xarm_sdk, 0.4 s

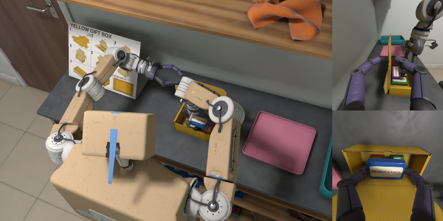R 454 -53 101, 14 -1 -99, 4 100 0, 79, tips 0 -51 146, 0 44 147. L 549 72 231, 4 -99 -13, -100 -4 0, 31, tips 0 24 146, 0 -24 147. Base. Camera -284 -388 1397, 47 31 -83, 40 -91 -11
right.set_servo_cartesian([454.3, -52.7, 100.9, -179.7, 7.8, 177.9])
right.set_gripper_position(532)
right.move_thumb(0.0, -51.5, 146.1)
right.move_index(0.0, 44.1, 146.7)
left.set_servo_cartesian([548.8, 71.8, 230.8, 179.1, -82.2, -86.6])
left.set_gripper_position(211)
left.move_thumb(0.0, 24.1, 145.8)
left.move_index(0.0, -23.9, 146.7)
base.move(0.0, 0.0, 0.0)

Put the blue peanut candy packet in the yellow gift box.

right.set_servo_cartesian([453.5, -51.7, 81.7, -179.8, 7.8, 177.8])
right.set_gripper_position(434)
right.move_thumb(0.0, -39.4, 146.2)
right.move_index(0.0, 26.0, 144.7)
left.set_servo_cartesian([548.6, 72.8, 230.9, 179.3, -82.2, -86.7])
left.move_thumb(0.0, 24.9, 145.8)
left.move_index(0.0, -24.7, 146.8)
